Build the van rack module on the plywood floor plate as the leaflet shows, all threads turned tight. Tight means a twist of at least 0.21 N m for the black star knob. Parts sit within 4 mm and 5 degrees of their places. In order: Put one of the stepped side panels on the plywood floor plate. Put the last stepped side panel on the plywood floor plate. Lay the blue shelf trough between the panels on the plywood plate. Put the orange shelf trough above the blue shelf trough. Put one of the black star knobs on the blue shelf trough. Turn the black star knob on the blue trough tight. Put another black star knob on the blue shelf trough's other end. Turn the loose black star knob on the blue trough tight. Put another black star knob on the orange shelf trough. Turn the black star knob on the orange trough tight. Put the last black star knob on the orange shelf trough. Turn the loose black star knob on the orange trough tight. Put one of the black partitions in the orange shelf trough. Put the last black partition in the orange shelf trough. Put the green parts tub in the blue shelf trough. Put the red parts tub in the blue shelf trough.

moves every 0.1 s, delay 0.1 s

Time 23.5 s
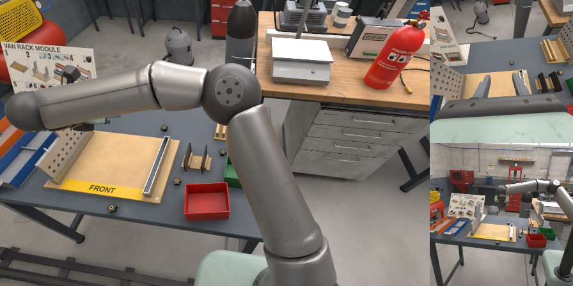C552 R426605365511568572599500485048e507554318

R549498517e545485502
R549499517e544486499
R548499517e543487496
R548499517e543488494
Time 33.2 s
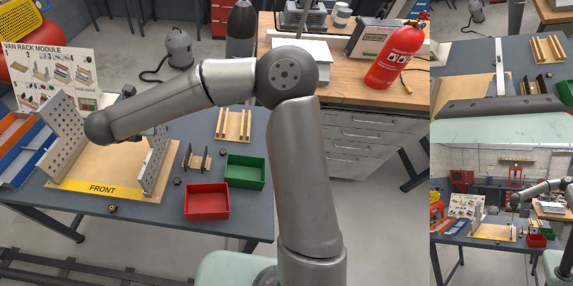C552 R450620367511568572599500485012e528548319

hold
hold
R500502500500500500536
hold
hold
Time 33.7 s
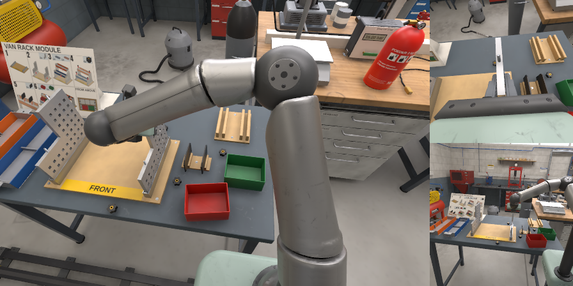C552 R449620367511568572599500485029e527548320

hold
R499498497
R499494493
R498488487
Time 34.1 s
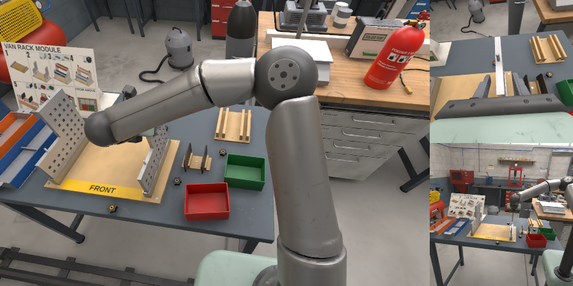C552 R449620366511568572599500485048e527548319

R498482481
R497478477e501490489
R496477476
R497480480
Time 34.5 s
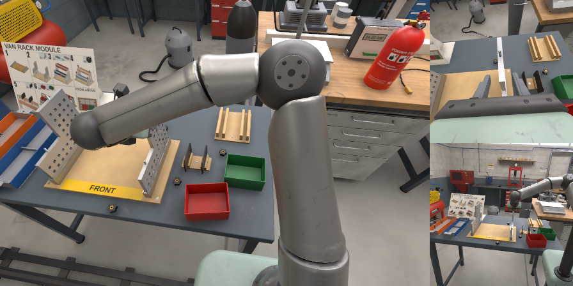C552 R448613359511568572599500485048e527543315

R497485484
R499491491
hold
R500499500
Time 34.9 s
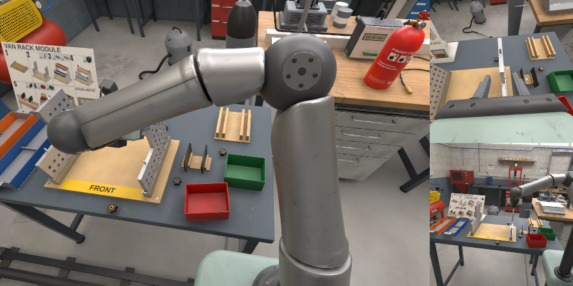C552 R447606351511568572599500485048e527539311

R500500500
hold
hold
B500503500
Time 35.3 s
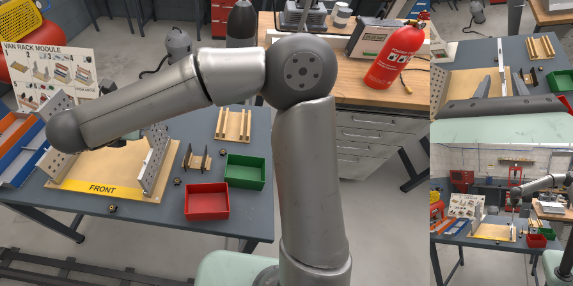C552 R447606351511568572599500485048e527539311

B500510500
B500521500
B500532500
B500541500
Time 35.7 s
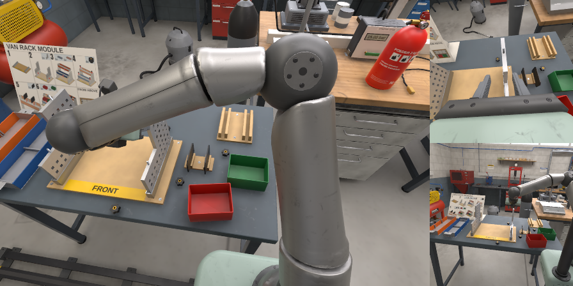C552 R447606351511568572599500485048e527539311

B500549500
B500556500
B500562500
B500565500
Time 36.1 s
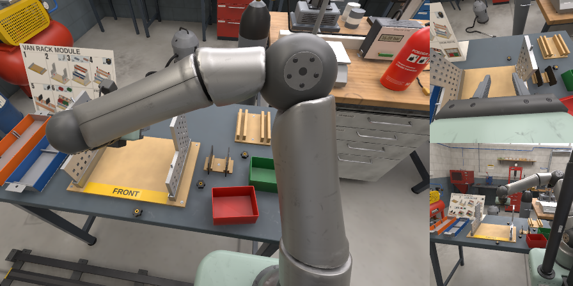C552 R447606351511568572599500485048e527539311

B501566500
B501565500
B500563500
B500559500
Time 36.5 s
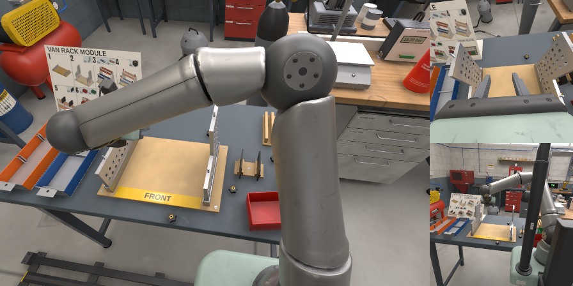C552 R447606351511568572599500485048e527539310

B500554500
B500547499
B500538499
B500529500
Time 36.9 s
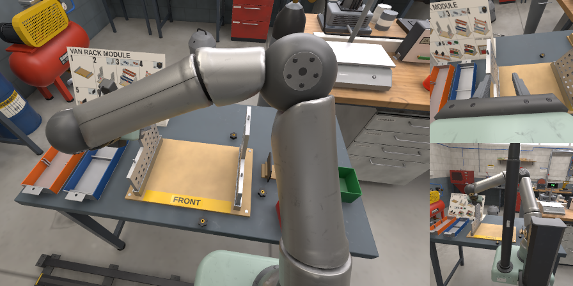C552 R447606351511568572599500485048e527539311

B500518501
B500508500
hold
hold
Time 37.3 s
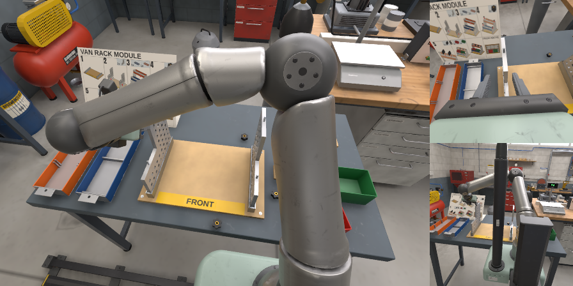C552 R447606351511568572599500485048e527539311

hold
hold
R493505501500500500488
R484511502499500500500
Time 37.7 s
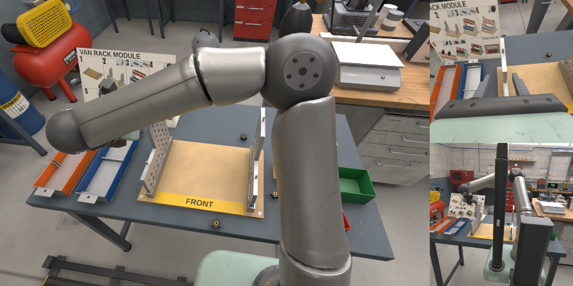C552 R447606351511568572599500485048e527539311

R472518503
R464523505498500500500e465525515
R458527505e461531515
R456529506498500501500e459533512
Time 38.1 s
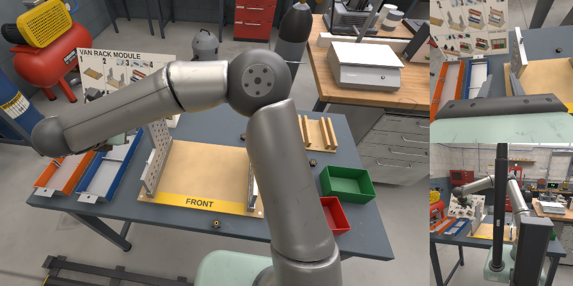C552 R434615353511570570599499484036e516547316

R454529505498500501500e458533507
R454529506498499501500e458534503
R455529506498499501500e459535499
R455529506e459536495
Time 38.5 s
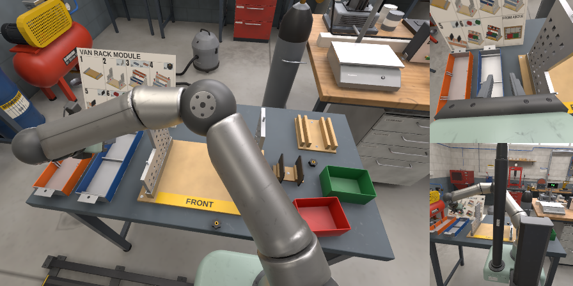C552 R414627356511573568599500485036e498562319

R455529506498500501500e459538492
R457529506e461539488
R465528508499499501500e468535488
R474526510499499501500e476531490
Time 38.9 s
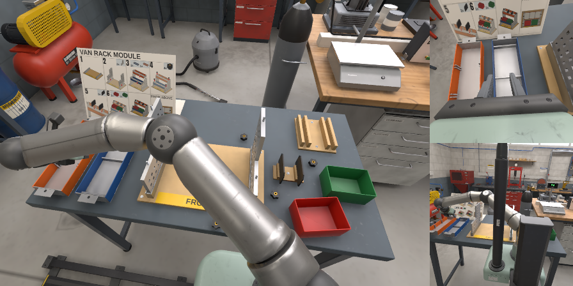C552 R395641359511575566599500484036e479578315

R486520512
R495515510
R499508506
R500503502
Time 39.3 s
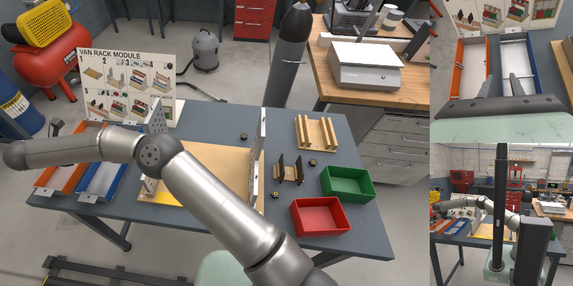C552 R390649363510575565599500485036e472589313

hold
hold
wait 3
R501500500
hold
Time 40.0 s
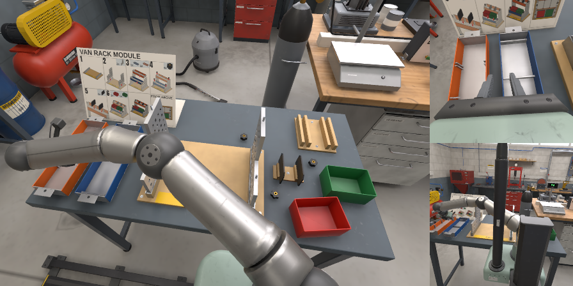C552 R390649363510575565599500485036e472589313

hold
hold
R501508504
R501516508
R501523511
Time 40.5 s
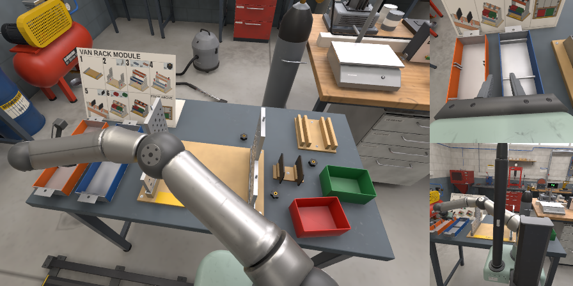C552 R390651364510575565599500485036e472589313

R502525511
R502525510
R502522510
R501516509e500515504
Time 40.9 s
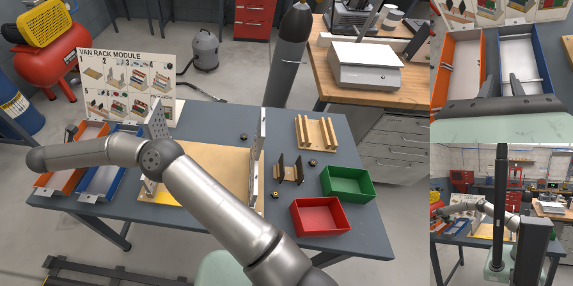C552 R391662369510575565599500485036e472595314

R501511507e500511503
R501506504
R500501501
hold
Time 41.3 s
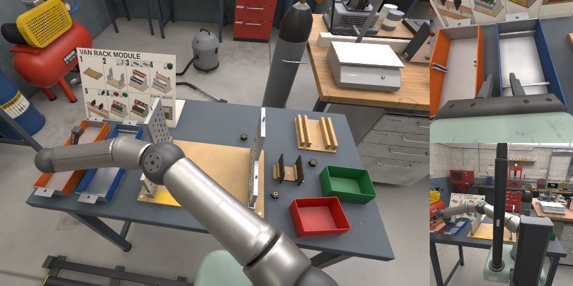C552 R391666371510575565599500485036e472600315

R500500500500500500464
hold
hold
hold
R500496500
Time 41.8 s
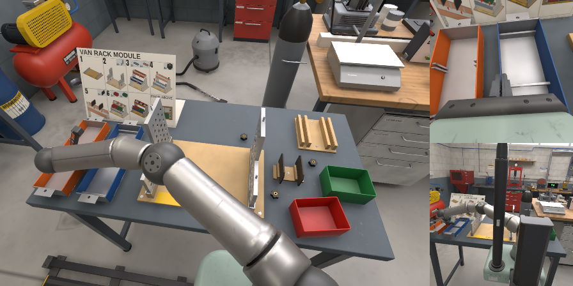C552 R391666371510575565599500485002e471600315

R500488500
R500476501
R500464500
R500461499500500499500
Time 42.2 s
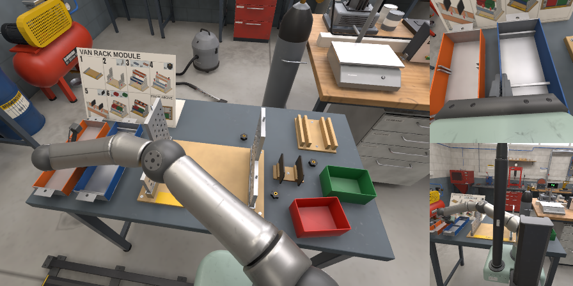C552 R391661371509575565599501485003e472597315

R500467499
R500480500500500499500
R500491500
hold
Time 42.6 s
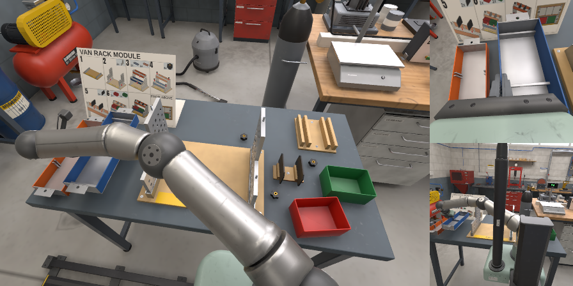C552 R391648371510575565599500485003e473590314

hold
hold
B500495500
B500483500
B500467500
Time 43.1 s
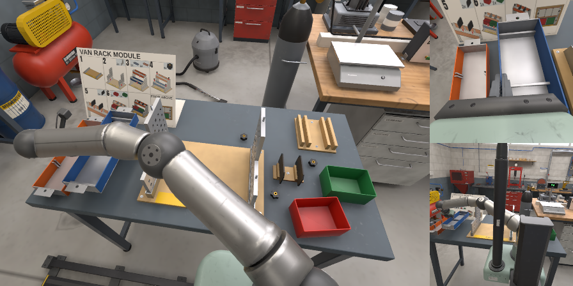C552 R391648371510575565599500485003e473590314

B500456500
B500453500
B500459500
B500472500
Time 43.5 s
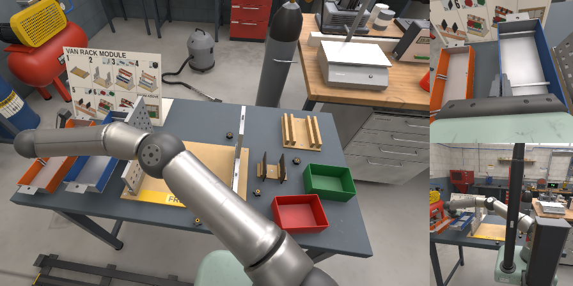C552 R391648371510575565599500485003e473590314

hold
hold
R499499500 B500500500
R501490500
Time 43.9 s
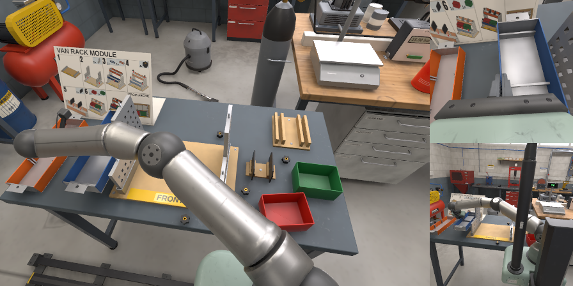C552 R391648371510575565599500485003e473590314

R502479500
R499468499
R500458499
R501449499
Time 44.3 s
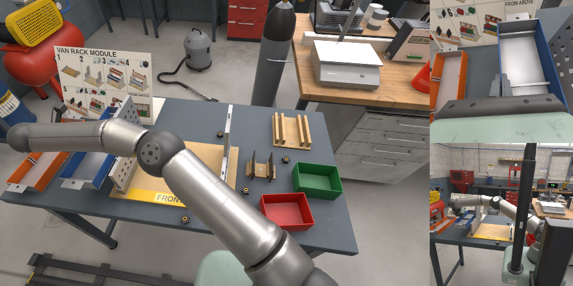C552 R391640371510575565599500485003e473586312

R500447499e499484489
R500446499e497487487
R501446500e494489484
R502448499500498500500e497486486
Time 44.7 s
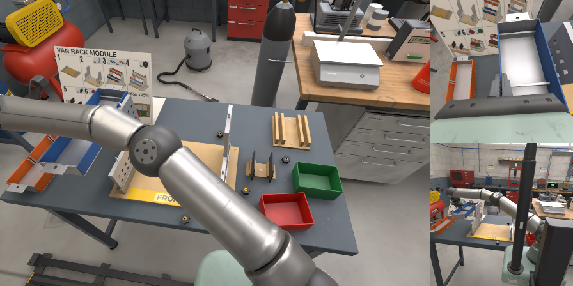C552 R391617371510575565599500485003e472579308

R505452496500496500500
R512461493501492499500
R518471488500488499500
R524483485500485499500
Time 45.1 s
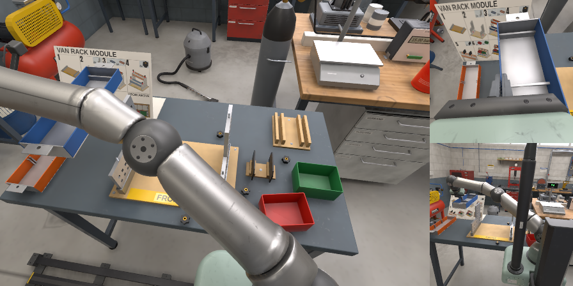C552 R393597370505575566600500492003e476569306

R526492482500483499500e559464519
R527498480499482499500e558470515
R527500480499482499500e555474510
R527500480499482499500e552478506
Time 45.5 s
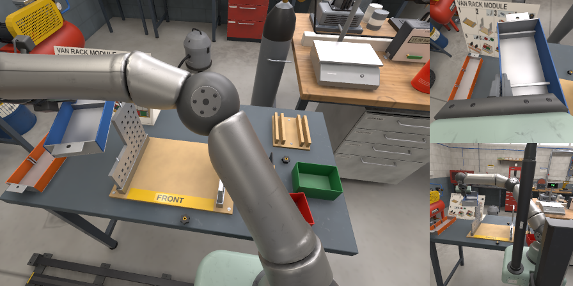C552 R404592362488575565598500518003e501553313

R527500480499482499500e550482503
R527500480499482499500e549485501
R527500480500482499500e548488500
R527500480500482499500e547491499
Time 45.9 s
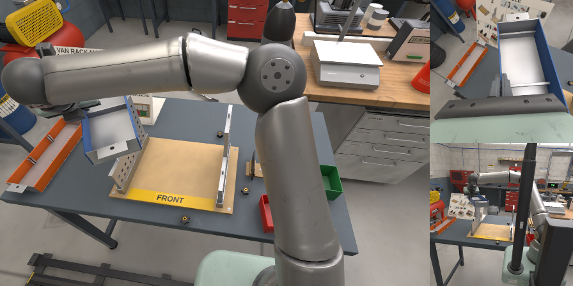C552 R416593353470575559590500544003e523544315

R527499480500482499500e546496500
R527499480500482500500e546501502
R527500480500482499500e545507505
R527500480500482499500
